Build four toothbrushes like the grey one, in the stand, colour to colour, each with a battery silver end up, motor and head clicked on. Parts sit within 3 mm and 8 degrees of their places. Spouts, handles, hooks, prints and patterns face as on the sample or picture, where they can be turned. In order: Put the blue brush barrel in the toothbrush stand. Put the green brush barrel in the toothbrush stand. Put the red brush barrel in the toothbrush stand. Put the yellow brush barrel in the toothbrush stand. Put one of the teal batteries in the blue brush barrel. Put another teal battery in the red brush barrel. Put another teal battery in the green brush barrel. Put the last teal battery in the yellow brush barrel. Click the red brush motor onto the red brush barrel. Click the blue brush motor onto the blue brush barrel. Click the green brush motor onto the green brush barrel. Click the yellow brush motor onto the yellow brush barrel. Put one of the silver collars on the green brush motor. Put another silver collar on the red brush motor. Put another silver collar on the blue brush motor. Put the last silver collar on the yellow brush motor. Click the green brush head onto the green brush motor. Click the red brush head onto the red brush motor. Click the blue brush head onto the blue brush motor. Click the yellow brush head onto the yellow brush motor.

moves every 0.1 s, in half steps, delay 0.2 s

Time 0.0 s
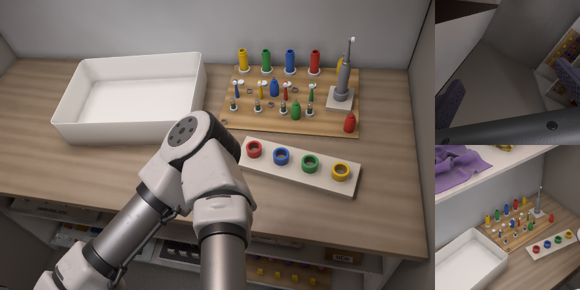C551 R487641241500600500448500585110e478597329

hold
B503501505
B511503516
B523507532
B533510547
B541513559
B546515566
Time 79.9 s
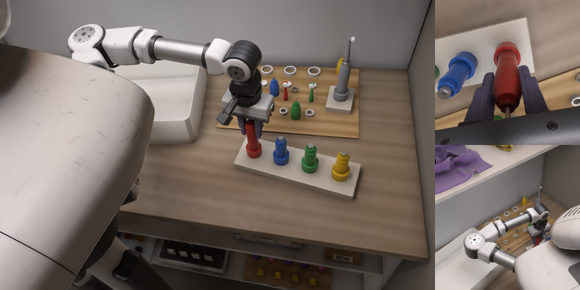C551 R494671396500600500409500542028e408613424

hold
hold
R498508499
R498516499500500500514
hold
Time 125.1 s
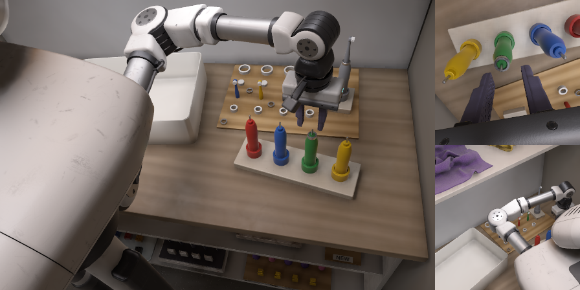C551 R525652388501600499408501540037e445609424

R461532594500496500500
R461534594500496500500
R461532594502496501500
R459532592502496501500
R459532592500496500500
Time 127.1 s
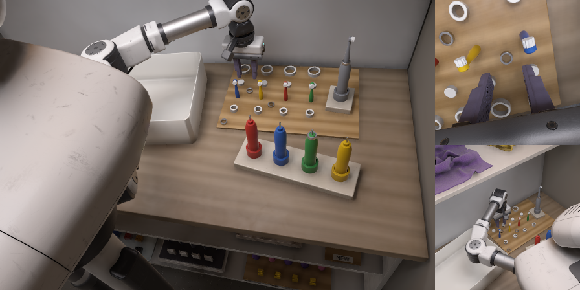C551 R494681458500600500404500529037e410625424

R502562497
R500560500
R500546500
R500532500
hold
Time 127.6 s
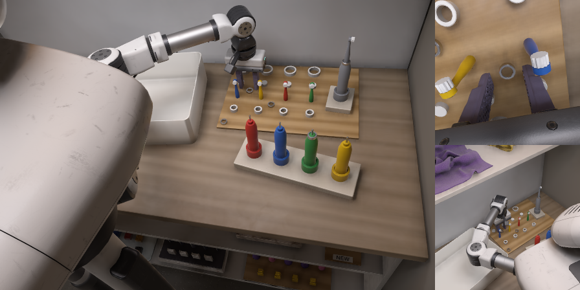C551 R494695458500600500404500529037e410631423

R500504500
hold
R500500500501500498463
hold
hold
hold
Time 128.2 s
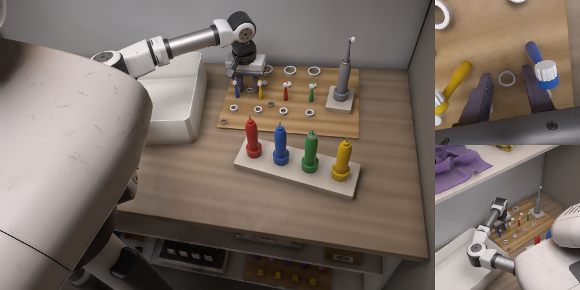C551 R494696458501600500404501530037e410632423

hold
hold
hold
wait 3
R500472500
R500440500
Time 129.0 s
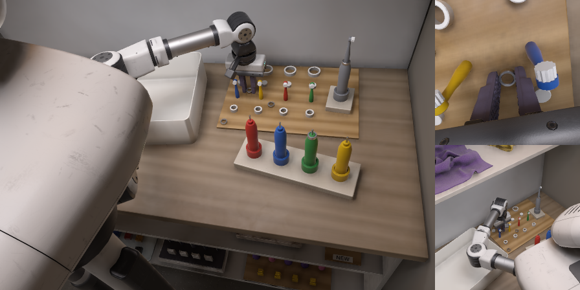C551 R494696458501600500404501529019e410632423

R499408494499502502500
R500396487499504502500e498456503
R499394469500504500500
R499406449500504500500
R499428436499506502500
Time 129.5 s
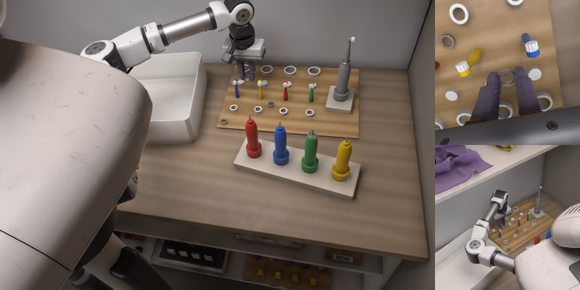C551 R494676456501600500405500531019e409622424

R501450430499506502500
R500468427
R498478423500504500500
R498482423497504500500e492484497
R500484422497504500500e491464495
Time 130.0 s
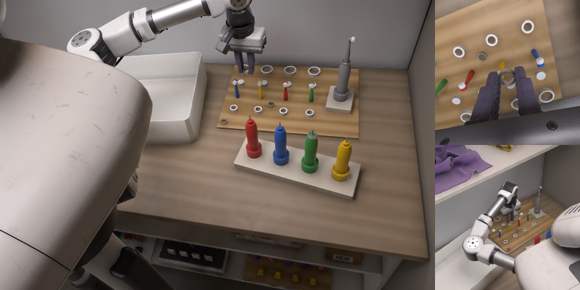C551 R494660436500600501406500535019e405615423

R500484422499504502500e491460495
R500484422500504500500
R500486422
R500484422497504500500
R500482422
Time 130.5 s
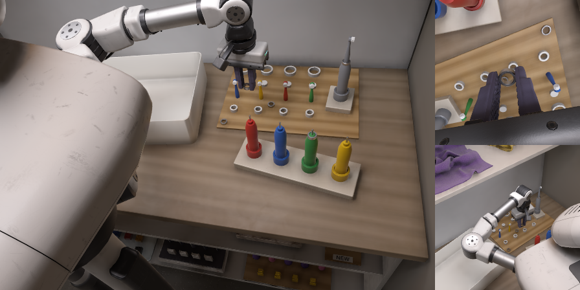C551 R494656418500600501408500538019e404608422

R500484424500504500500
R500486432
R498488443
R498494466
R501498488
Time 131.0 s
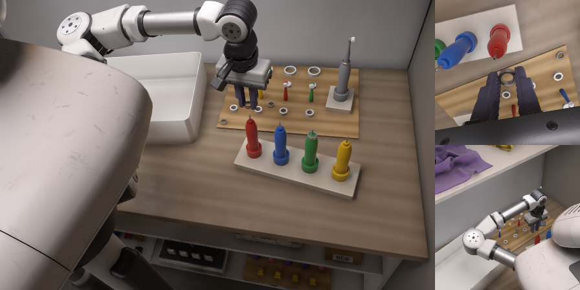C551 R494652398500600501409500541019e408604423

hold
hold
R500512500500502500500
R501524498
R501532498
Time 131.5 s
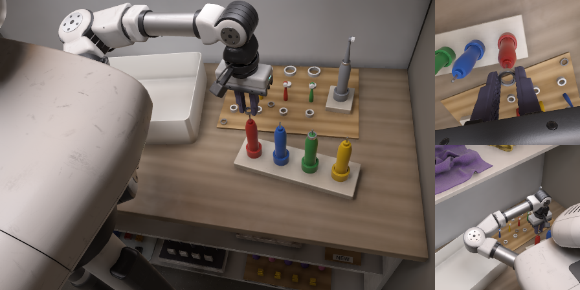C551 R494652396500600500409500541019e408605423

R502534501
R499532502
R500526500
R500516500
hold
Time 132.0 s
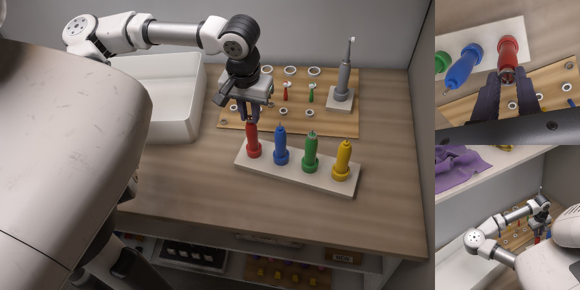C551 R494660396500600500409500541019e408608423

hold
R500502500499500502514
hold
hold
hold
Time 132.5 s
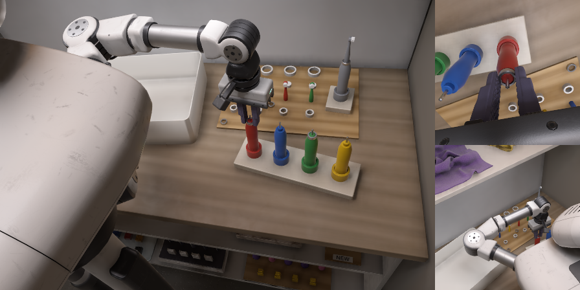C551 R494661396500600500409500541019e408609423

hold
hold
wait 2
R500474500
R499452504500502500504
R497456520500514500500
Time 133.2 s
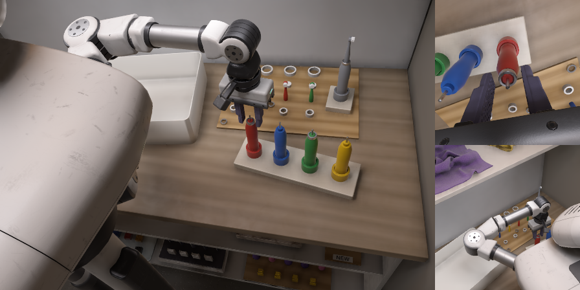C551 R494661396500600500409500541033e408608423

R496480542500526500500
R493514565500532500500
R486544580500532500500
R474560583500534500500
R463564578501536498500
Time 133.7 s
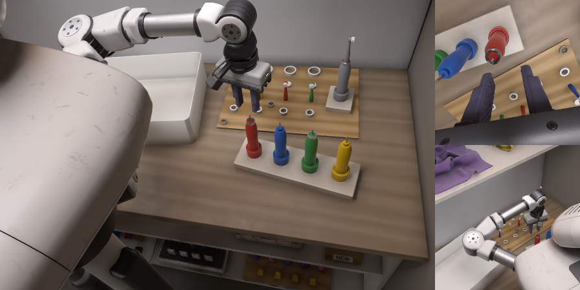C551 R492658408500600499420500560033e404611422

R449564569503534500500
R439562559503534500500
R436554547502534501500
R441548538500532500500
R456546524500524500500
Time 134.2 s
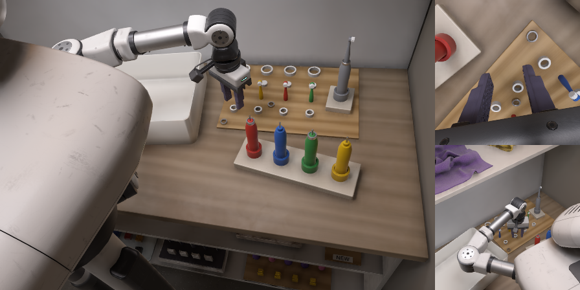C551 R479674425500600500443500582037e389621417

R475544513500514500500
R491528505502506501500
R496510502
hold
hold
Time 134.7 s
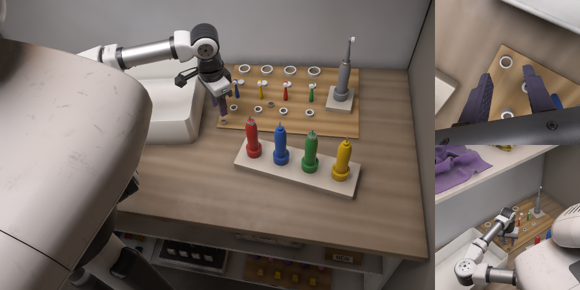C551 R472683429499600500453500588037e383625414

R506518499501500498500
R508538496
R508550496
R503552500e504532498
R500542500
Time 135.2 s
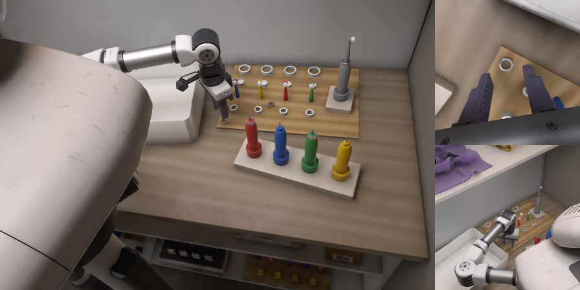C551 R473688428500600500453500588037e384628414

R500528500
R500514500
hold
R500500500
R500500500500500500463
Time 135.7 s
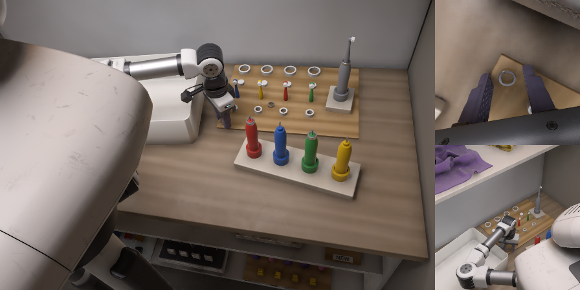C551 R473696428500600500453500588037e384632413

hold
hold
hold
hold
hold
hold
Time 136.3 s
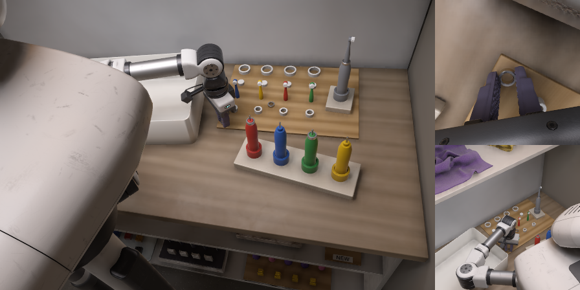C551 R473696428500600500453500588019e384632413

hold
R501472498500498500500
R508446496500494500500
R528436486498486499500
R548438477498478499500
R567438468500476500500
R578438461500474500500e574478534
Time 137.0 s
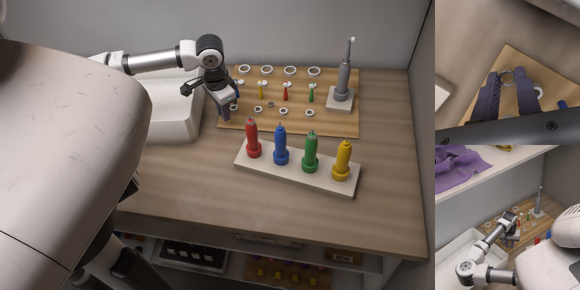C551 R477685427501600500447500585019e388626416

R578438454499474502500
R574438446497474500500
R568436438498472499500
R558436431500472500500
R550438425500474500500
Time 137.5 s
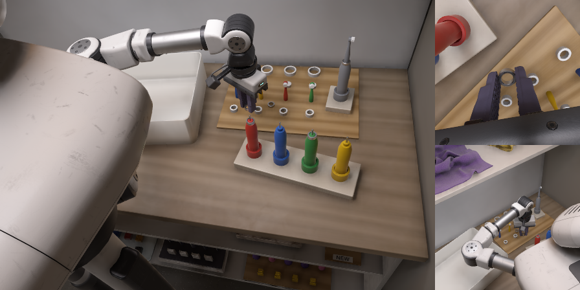C551 R497669415500600500428500570019e409618424

R541440420498474499500
R535440418498474499500
R530448422498474499500
R522474441500478500500
R514502465499484502500
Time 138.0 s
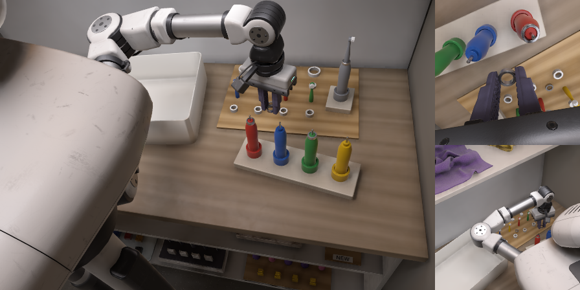C551 R509652395500600500414500550019e426607425

R507510485497492500500
hold
hold
hold
R499504502507500498500
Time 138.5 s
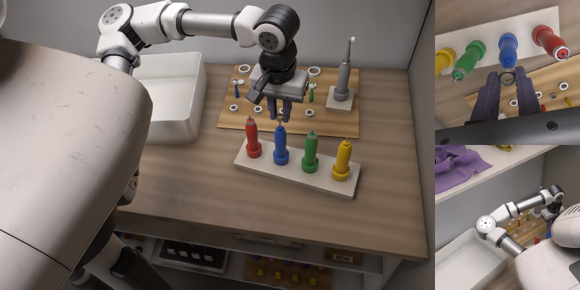C551 R511651388500600500409500541019e430606425

R500510503514500495500
R500516500511500496500
R500522500505500496500
R500528500
R500532500
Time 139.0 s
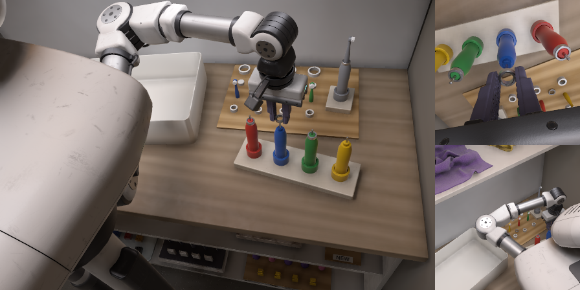C551 R511655388503600506409500541019e429605425

R500530500
R500526500e502518501
R500514500e502514501
hold
hold
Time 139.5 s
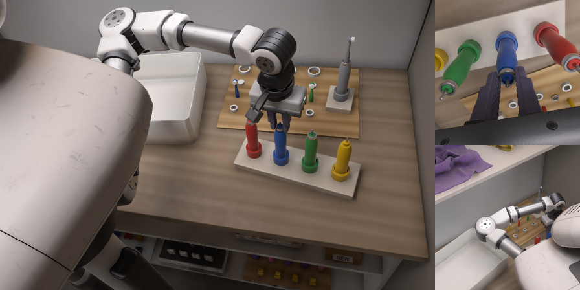C551 R511661388503600507409500542019e429609426

hold
R500502500500500500514
hold
hold
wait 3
R500500500
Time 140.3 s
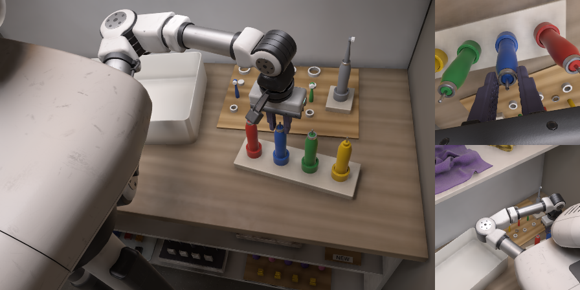C551 R511661388503600507409500542033e429610426

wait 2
R500476500
R500456507500500500503
R499470537499498502500
R498502569498496503500
R496522590497494500500
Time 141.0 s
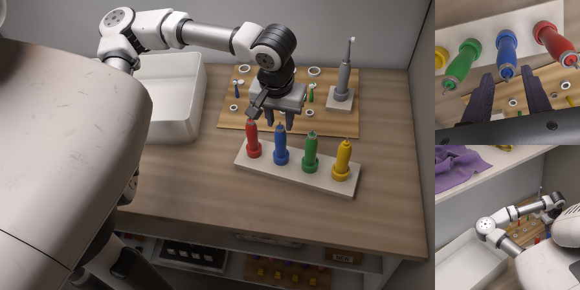C551 R511656389503600507409500542033e428607426

R497530596497492500500
R496532598497492500500
R497530599497494500500
R496530598497494500500
R497530596497494500500
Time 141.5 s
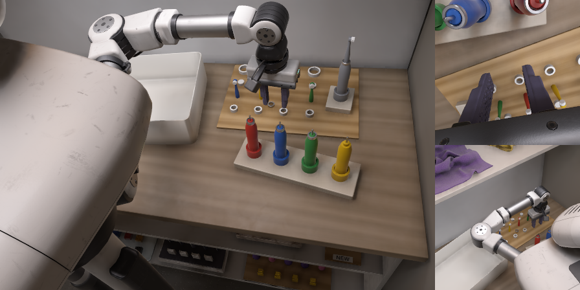C551 R510662413502600503407500536036e420612426

R497530593499492502500
R499530587499492502500
R500534563
R500536536500498500500
R499524514500498500500
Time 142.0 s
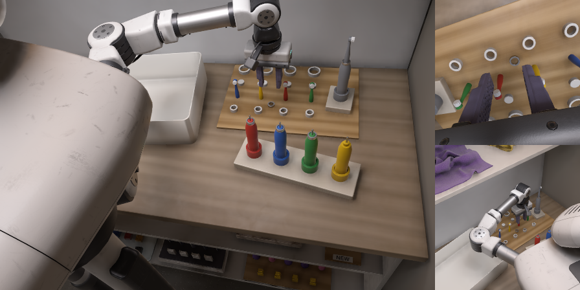C551 R509672439500600500405500530036e419617426

hold
hold
hold
R500506500500492500491
R502512501500482500500
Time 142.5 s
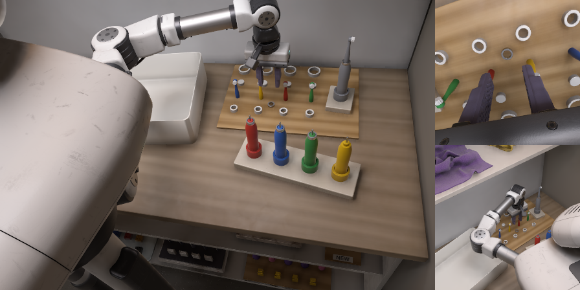C551 R509675440500600500404500529036e419618426

R502516501500474500500
R502518501500468500500
R500518500498466499500e500516500
R500514500498468499500e498520499
R500512500500472500500
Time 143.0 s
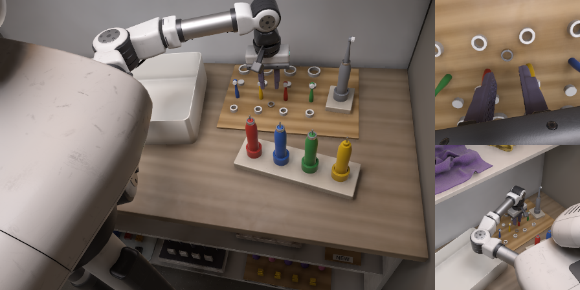C551 R509678441500600500400500509027e420621426

R500510500500480500500
R498508499500490500500
hold
hold
hold
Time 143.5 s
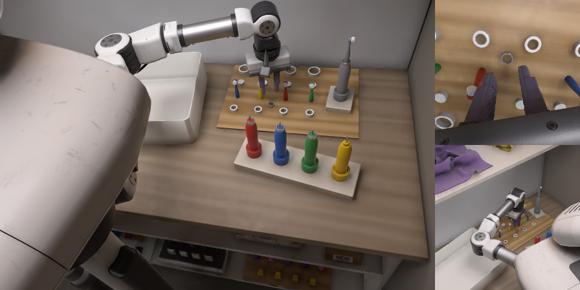C551 R509681441500600500400500490027e419623426

R503524500
R503548500
R501560498
R500558500
R500546500
